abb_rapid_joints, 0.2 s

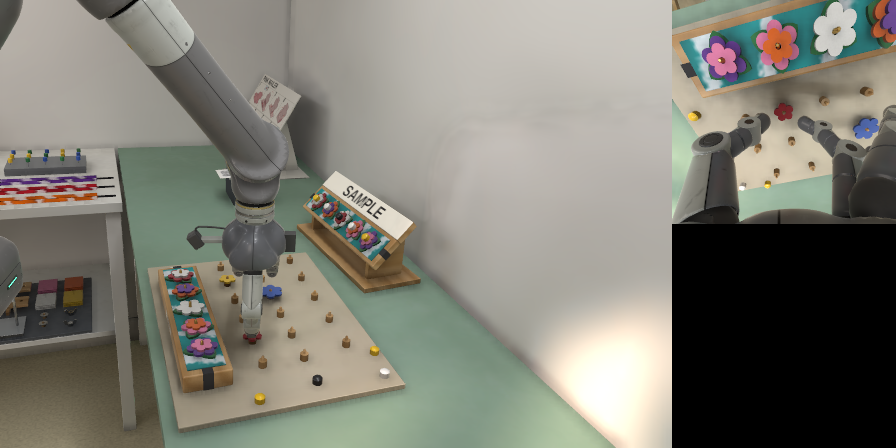R joints -4 25 13 117 -17 45 -80, 518 131 68, 0 4 -100, 4 100 4, 37, tips 0 -31 176, 30 125 157, 0 29 178, -30 125 157. Torso joints 707. Base. Camera 512 -727 585, 14 92 -38, 99 -13 7
MoveAbsJ [-3.7,25.3,12.8,116.6,-16.9,44.6,-80.0], vmax, fine, tool0;
g_MoveTo 36.7;
Set_thumb [0.0,-30.8,175.8];
Set_index [30.3,124.7,156.9];
Set_middle [0.0,29.2,178.0];
Set_ring [-30.3,124.6,156.9];
Set_torso [706.6];
Set_base [0.0,0.0,0.0];

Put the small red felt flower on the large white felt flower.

MoveAbsJ [-3.7,25.3,12.8,116.9,-16.7,44.0,-79.7], vmax, fine, tool0;
g_MoveTo 36.9;
Set_thumb [0.0,-30.2,175.7];
Set_index [30.3,124.9,157.1];
Set_middle [0.0,29.3,177.9];
Set_ring [-30.3,124.3,157.4];
